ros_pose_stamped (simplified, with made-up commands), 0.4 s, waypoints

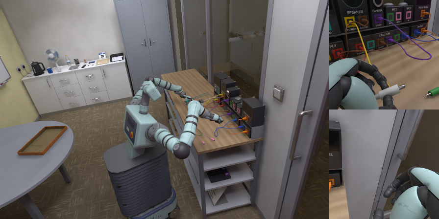R 471 -403 242, 46 24 -85, 47 -88 0, 13, tips 14 21 90, 14 57 91, 5 37 62. L 622 164 64, -31 -61 -73, -84 53 -8, 2, tips 15 -28 90, 18 -47 92, 6 -38 53. Base. Camera -255 -1294 1013, 34 80 -49, 88 -45 -13
right_pose: {position: {x: 0.4713, y: -0.4027, z: 0.2418}, orientation: {x: -0.933, y: -0.236, z: -0.263, w: 0.065}}
right_gripper: {position: 0.0131}
right_thumb: {thumb_x: 0.0143, thumb_y: 0.0213, thumb_z: 0.0901}
right_index: {index_x: 0.0142, index_y: 0.0574, index_z: 0.0914}
right_middle: {middle_x: 0.0054, middle_y: 0.0367, middle_z: 0.0623}
left_pose: {position: {x: 0.6221, y: 0.1640, z: 0.0644}, orientation: {x: 0.436, y: -0.822, z: 0.209, w: 0.301}}
left_gripper: {position: 0.0016}
left_thumb: {thumb_x: 0.0150, thumb_y: -0.0281, thumb_z: 0.0899}
left_index: {index_x: 0.0181, index_y: -0.0465, index_z: 0.0917}
left_middle: {middle_x: 0.0057, middle_y: -0.0380, middle_z: 0.0530}
base: {forward: 0.0000, left: 0.0000, turn_left: 0.000}

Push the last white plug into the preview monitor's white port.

right_pose: {position: {x: 0.4716, y: -0.4025, z: 0.2423}, orientation: {x: -0.934, y: -0.231, z: -0.264, w: 0.065}}
right_gripper: {position: 0.0136}
right_thumb: {thumb_x: 0.0131, thumb_y: 0.0213, thumb_z: 0.0899}
right_index: {index_x: 0.0141, index_y: 0.0578, index_z: 0.0912}
right_middle: {middle_x: 0.0054, middle_y: 0.0368, middle_z: 0.0618}
left_pose: {position: {x: 0.6504, y: 0.1682, z: 0.0816}, orientation: {x: 0.598, y: -0.686, z: 0.301, w: 0.287}}
left_gripper: {position: 0.0000}
left_thumb: {thumb_x: 0.0180, thumb_y: -0.0381, thumb_z: 0.0849}
left_index: {index_x: 0.0181, index_y: -0.0355, index_z: 0.0847}
left_middle: {middle_x: 0.0057, middle_y: -0.0380, middle_z: 0.0529}
base: {forward: 0.0002, left: 0.0000, turn_left: 0.000}
